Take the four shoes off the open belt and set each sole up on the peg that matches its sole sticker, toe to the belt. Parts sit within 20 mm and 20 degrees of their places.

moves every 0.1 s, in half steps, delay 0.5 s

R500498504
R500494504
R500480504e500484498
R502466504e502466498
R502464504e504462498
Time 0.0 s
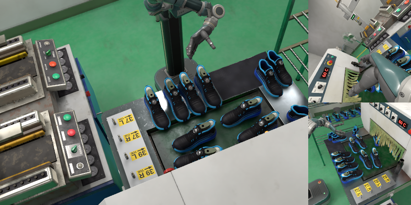C558 R522808505511510401404527492096t515488623i521606624m504606625r487607622l472604602e470764564

R500476504e502474496
R500490502
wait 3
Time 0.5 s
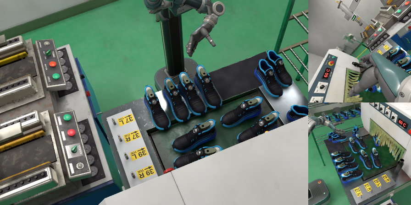C558 R522803505511510401404527492096t515488623i521606624m504606625r487607622l472604602e470760565

hold
B505499507
B515497521
R504500500 B527496539
B537495552
B541494558
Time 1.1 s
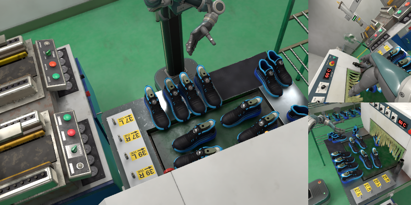C558 R522801505511510401404527492096t515488623i521606624m504606625r487607622l472604602e470756564

B539494555
B531495545
B520497529
B507499511
hold
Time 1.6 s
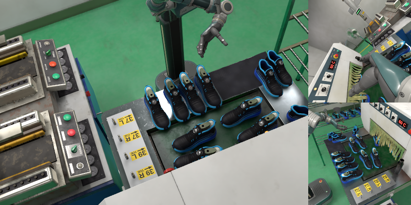C558 R539800500521510403405527482096t515488623i521606624m504606625r487607622l472604602e483756553

hold
hold
hold
hold
hold
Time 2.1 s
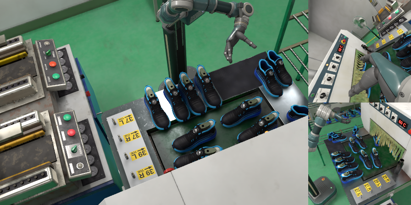C558 R567801493535510407409527469096t515488623i521606624m504606625r487607622l472604602e501756539

hold
hold
hold
hold
Rt500496499i500505498m500502499r500501500
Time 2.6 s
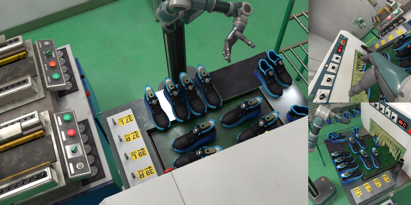C558 R565801494534510407409527469096t515488623i521606624m504606625r487607622l472604602e501756539

Rt498488494i500513493m500509495r500506497l500502498
Rt501481489i500518489m500513492r500514492l499509494
Rt501482487i500517488m500520486r500516489l499513490
Rt502487489i500514487m500514489r500516488l497518483
Rt499494494i500504494m500510492l498513487
Rt498498497i500504495r500506494
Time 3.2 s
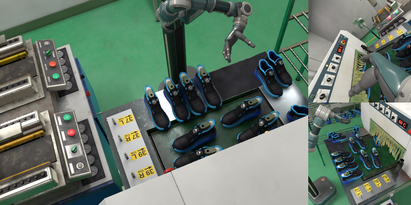C558 R565801494535510407409527469096t515487623i521607624m504607625r487607622l472604602e501756539

Rl499504495
Rt500500499m500500499
R502502502502500502500
R504506500504498504500t501500500
R508512495508496505500
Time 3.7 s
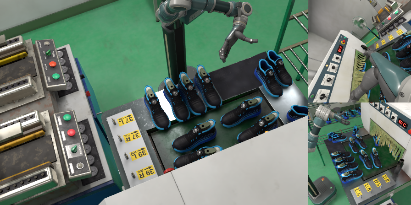C558 R565801494535510407409527469096t516464607i521627609m504629610r487628607l470621588e501756539

R509518491513494509500
R513524489519492512500
R517530484523490514500e495520470
R521536482527486516500e495526464
R522542480530484517500e493528464
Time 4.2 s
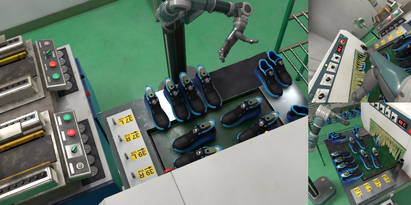C558 R566801493535512407409526469096t515464606i521630607m504630608r487631604l469624584e501757539

R524546478532480517500e493530464
R526550476534476519500e489534461
R526552476536472519500e488538457
R526554474538470519500e486542457
R524554472536466517500e482546457
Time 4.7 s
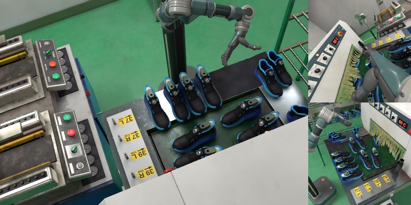C558 R570810489540534415409522466096t515464606i521630607m504630608r487631604l469624584e499761533

R521556468535462515500e478550456
R519554466533458511500e476554456
R515554463531458509500e474558458
R508552459527456506500
R502550454522454502500
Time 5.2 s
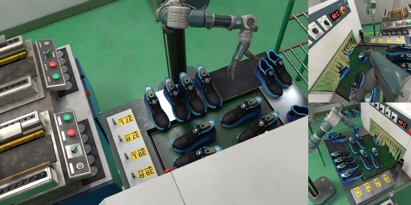C558 R577825482548566442414520452096t515464606i521630607m504630608r487631604l469624584e497770522

R493550448516454501500
R485548443512456499500
R477548440508458497500
R468548435502460496500e462564477
R458548431495462494500e460564479
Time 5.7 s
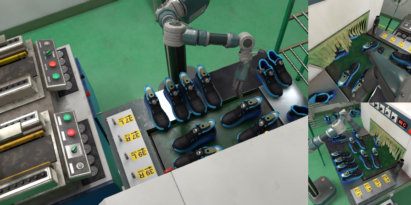C558 R582842473554583485435530431096t515464606i521630607m504630608r487631604l469624584e490785511

R448546428492466495500e459558486
R440546429488470495500
R432546430484472497500
R426544430482474500500
R420542433480478502500
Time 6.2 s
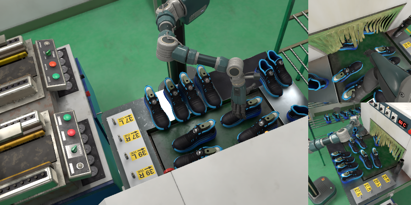C558 R577856457554582517468540414096t515464606i521630607m504630608r487631604l469624584e480800504

R416540437478482504500
R415536443478484506500
R415534449478488506500
R420530455479490508500
R424526460481490510500
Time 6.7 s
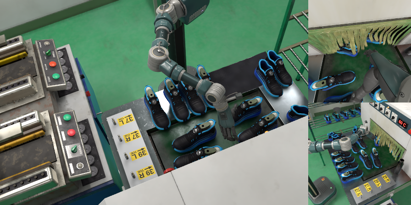C558 R559869437551583524495530405096t515464606i521630607m504630608r487631604l469624584e469813502

R431522468483492510500
R440518475485494507500
R448514480489496507500
R461508485490498505500
R473506492492498505500
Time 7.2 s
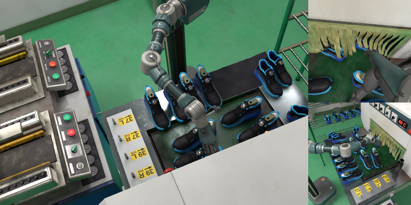C558 R535880420543589514509511401096t515464606i521630607m504630608r487631604l469624584e459822503

R486502499
hold
R500498504
hold
hold
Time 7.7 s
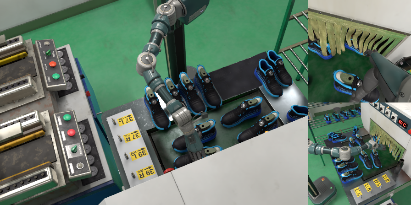C558 R518885412536593504514499401096t515464606i521630607m504630608r487631604l469624584e453825505

hold
hold
R501496508
R501496510
R501496508
R501496506
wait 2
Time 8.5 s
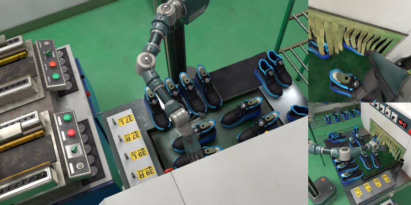C558 R517886411535594504514499401096t515464606i521630607m504630608r487631604l469624584e453825505

R497508508t500503503i500496503m500497503r500497503l501497504
R495518510498500498500t500509508i500491508m500491508r500491508l502492509
R495528510498498496500t500511509i500488510m500489510r500489510l502489511
R497536512t500510507i500488509m500488509r500488509l501489510
R497544512500498498500t500507504i500486508m500487508r500487508l501489509
R499550510500500496500t500505503i500487508m500487507r500487507l501490507
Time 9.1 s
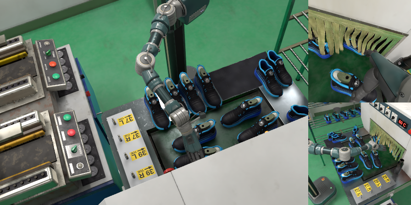C558 R518886412535594504514499401096t515464606i521630607m504630608r487631604l469624584e453825505

R501550508t500504503i500489506m500488505r500488504l501491506
R505548508t500504502i500490503m500488502r500489502l500492505
R505546506t500506503i500491501m500494500l500497502
R504544504t500508504m500495500r500495500l500497501
R504538504t500510504i500498500m500497500r500497500
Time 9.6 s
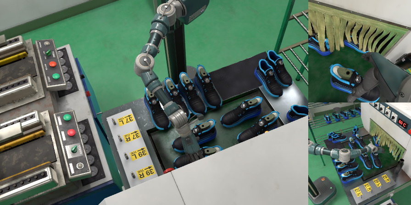C558 R516894414537593504516498401096t515477617i521614620m504615621r487615617l472610599e451829505

R502530504t500511502
R503522506t500503501i500497501
R503516506t500513503i500492501m500495500
Rt500504501i500499500m500499500
Rt500512501i500497500m500498500
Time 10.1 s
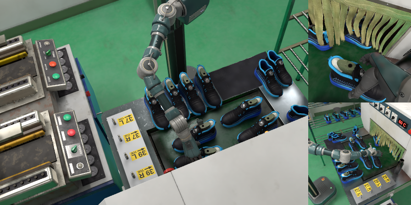C558 R517909414538592504516497401096t515485622i521597625m504599625r487599621l472599605e455835505

Rt501516500i500494500m500497500r500494500l499498501
Rt500495498i500504499m500502500r500499500l499503499
R500496504t500490498i500501499m500498500r500498500l500497501
Ri500497500m500495500r500495500l500495502
Rm500495500l500497501
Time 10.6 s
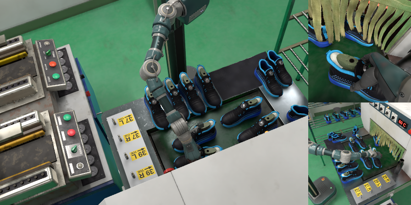C558 R518915414538592503515497401078t515500626i521592626m504594625r488598621l473594607e457839505

Rt500499500i500495500m500495500r500495500l500495501
Ri500496500m500495500r500495500l500496500
Ri500496500m500495500r500495500
Ri500495500m500495500r500495500l499502499
Ri500496500m500495500r500495500l499503498
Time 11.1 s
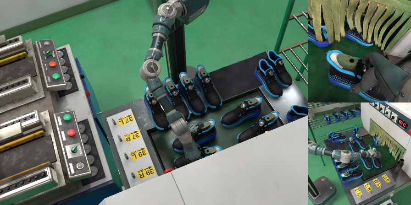C558 R517915414538592503515497401080t515496624i521590625m504592625r488593621l473591608e457839505

Ri500495500m500495500r500495500l499503498
Ri500495500m500495500r500495500l499508498
Ri500495500m500495500r500495500
Ri500495500m500495500r500499500
Ri500499500m500495500r500501500
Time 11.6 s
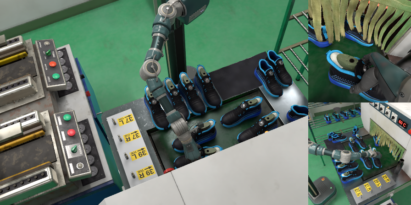C558 R518915414538592503515497401073t515495624i521582626m504584625r488584621l473583611e457839505

Rt500504501i500498500m500499500r500499500
Rt500516502i500493499m500497499
Rt501529501i500486497m500494498r500497500l500499500
Rt502536497i500481495m500491497r500495499l500498501
hold
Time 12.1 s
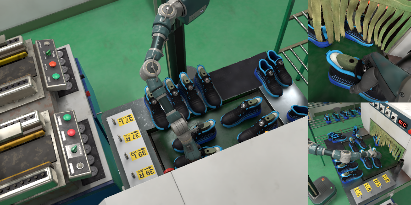C558 R518915414538592503515497401066t515495624i521576626m504576625r488579622l472590609e457839505

Ri499480495m500490497r500495499l500498501
R501488506t501530496i499480495m500489498l500499500
R501478506i499480495r500495500
R501460506502504498500t502530495i500479494m500489497l500501500
R500436504504510496500
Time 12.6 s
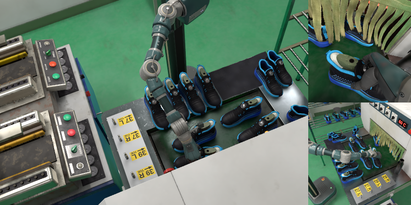C558 R517915414538592504515497401053t515506626i521573625m504574625r488577621l472589609e457839505

R500408500507516493500t504532494i500481495r500495499
R496390502513522491500e488450499
R494382501519528488500t504533494i499480495m501489497
R496378498521534488500t505536492i499476493m501484496
R496378496523536486500
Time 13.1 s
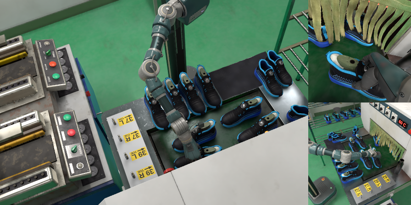C558 R517912415538592505514499401047t513508625i521570625m504571625r487575622l473586610e456837505

R496378498525538486500
R498382504525536486500
R501390512523534486500
R508406525521532486500
R516424543519530488500e498472504
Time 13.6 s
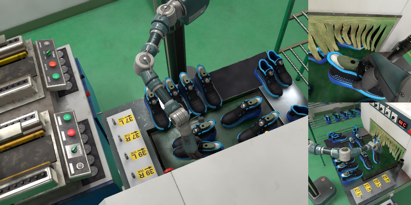C558 R517885413548587506489514402045t512510625i520569626m504570626r487574621l472588610e451825505

R526446564517524490500e489476507
R533462581515520491500e479486510
R538476595513518491500e475496510
R543484603513518493500t508535492r501495499e479496510
R543490607513516493500e485496507
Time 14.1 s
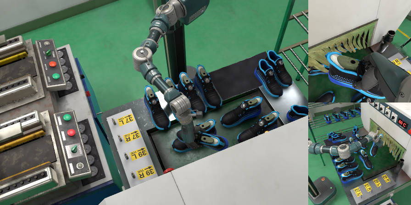C558 R518859415561579505461536415044t512510625i520568626m504570626r487574621l472588610e451815506

R545490606513514493500e490498505
R543492605513516491500e496498502
R543492605511516491500e498494502
R543490607511516493500e510492497
R545490606513514493500e516490495
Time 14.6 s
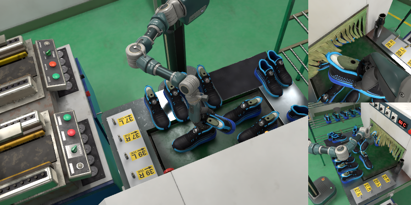C558 R529853438567574502449548429044t512511625i520569626m504570626r487574621l472588610e444812509

R545492604513514493500e518486494
R543492603513516493500
R543490605513516491500
R541490605513516491500
R541492605513516493500i500475492m500484494
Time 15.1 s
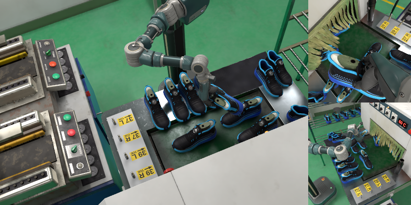C558 R543853469572570497441558444044t513511625i520569626m504570626r488574621l473588610e444810510

R543492603511516493500e551474490
R543492603511516491500e556470493
R541492601511516491500e562474495
R536500591511514493500e560484495
R533512579511512493500e558490497
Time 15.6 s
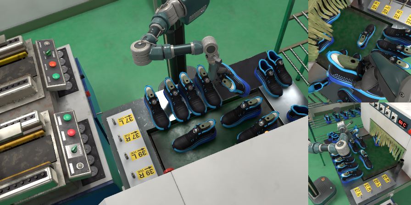C558 R554853493575566493438566458044t514511625i521569626m504570626r488574621l473588610e451806508

R526524566508508495500e552496497
R519532555506506495500e548506498
R514544543e538516495
R511552531t504534492i498475491m501484494r500496500e534524495
R506558526e528528494
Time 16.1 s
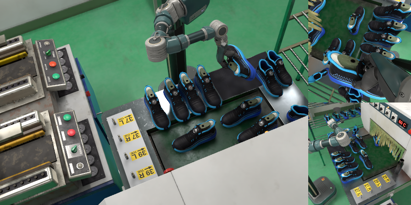C558 R566854519577563488436572473044t514511625i522569626m503570626r488574621l473588610e469798505

R506558526e528530494
R506558528502500498500r500494499e534532497
R508558527e536534499
R508558525e530534497
R506558526e528536498
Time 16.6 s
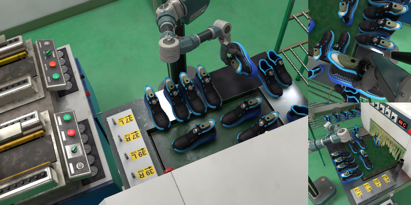C558 R572867531577562486437574477044t514511625i521569626m503570626r488574622l473588610e484800504

R506558526e530538499
R506556526e530540501
R506556526502500498500e528540504
R506554524
R506548520
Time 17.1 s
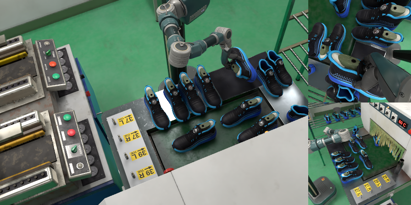C558 R575885537577562486437574477044t514511625i520569626m503570626r487573622l473588610e495809503

R504540518
R501528514
R499518510
R499510506t503534493i500474491m501483493
R496504504
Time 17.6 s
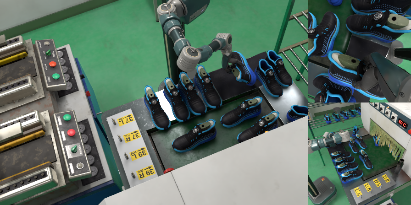C558 R578903543578562486437574478044t514511625i520569626m503570626r487573622l473588610e506820504

hold
Rt499535492
hold
hold
R498502504t498518498i500487497m501492498r500498500
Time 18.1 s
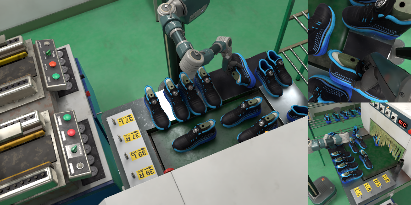C558 R578911545578561486437575478043t516511625i520569626m503569626r487571622l473588610e509827506

R494502503t501500500i500499500m500499500r500499500l500501500
R490500501t500499500i500501500m500501500r500501500
R488498499t500499500i500501500m500501500r500502500l500502499
R484498497t499499499i500501499m500501499r500502500l500502499
R482498496t499498499i500501499m500501499r500502500l500503499
R477500494t499496500i500509499m500510499r500507500l500506498
R475500492502500500500t499493500i501515499m501513499r501510500l500511495e475494494
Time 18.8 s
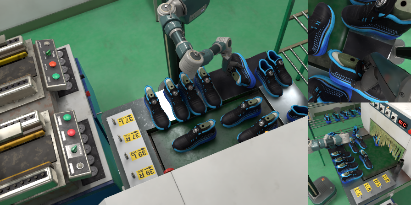C558 R578911544578561487438575478046t517509625i520570626m504570626r487571622l472588610e508828505

R469502491t499490500i501520498m501517498r501518499l500511494e469494493
R465502491t499487499i502521497m501519498r501517498l500514492e465494491
R463504489t500486498i502519497m500517500r500519498l500515490
R461502489498502502500t500485495i502519494m500515498r500516498l499515488
R467490493499502506500t500486493i500511494m501516494r500510498l498513487
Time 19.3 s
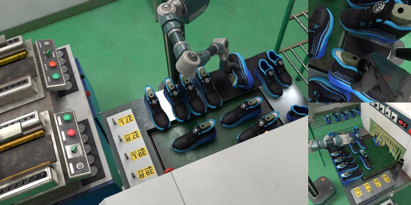C558 R574911543578561487438575478057t516506624i520579626m503577626r487578622l472592608e504828504

R474476496497502512500t501484490i499508493m500517490r500515492
R484458497496506518500t499488492i499507494m500512492r500511494
R494442501494508525500i500506495m500504496r500510494
R505434506493510533500t499500499i500501498l499503496e554438517
R515434513492512541500t500501501i500498500e579436527
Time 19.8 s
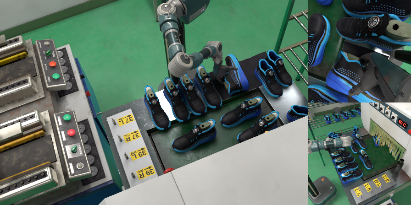C558 R565913539579560487438576479096t515486622i522614621m504608624r487606620l472615595e495827502

R526446520490514547500r500501499l499503496
R532468525490514551500l499503496
R537498533489516553500
R541520537488516551500
R539532535490514545500l500502498
